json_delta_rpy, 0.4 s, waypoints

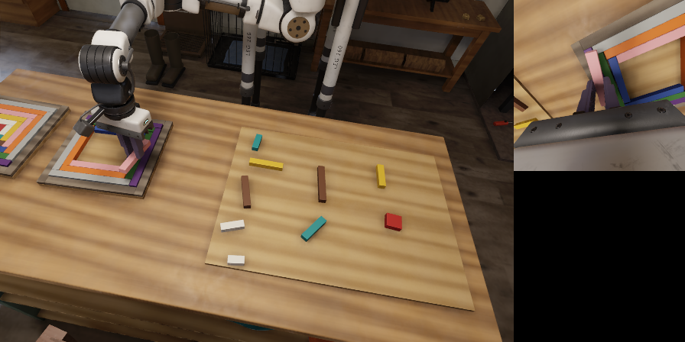R 700 -322 84, 6 1 -100, -13 -99 -2, 16. Base. Camera 1125 13 641, -61 -6 -79, -17 98 6

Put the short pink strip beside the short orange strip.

{"arm": {"position": {"x": -29.1, "y": -121.2, "z": -7.6}, "rotation": {"roll": -0.6, "pitch": -1.0, "yaw": 9.0}, "grip": 0.08}}
